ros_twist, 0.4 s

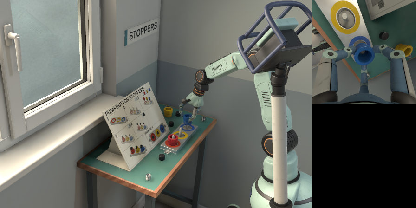R 459 -111 88, 24 5 -97, 63 -77 12, 47, tips 0 -31 146, 28 16 146, -27 16 146. Base. Camera -207 1464 997, 43 -78 -44, -86 -50 5

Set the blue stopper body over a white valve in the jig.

twist: {linear: {x: 0.000, y: 0.000, z: -0.067}, angular: {x: 0.00, y: 0.00, z: 0.00}}
gripper: {position: 0.032}
thumb: {thumb_x: 0.000, thumb_y: 0.000, thumb_z: 0.000}
index: {index_x: 0.000, index_y: 0.000, index_z: 0.000}
middle: {middle_x: 0.000, middle_y: 0.000, middle_z: 0.000}
cmd_vel: {linear: {x: 0.000, y: 0.000}, angular: {z: 0.000}}
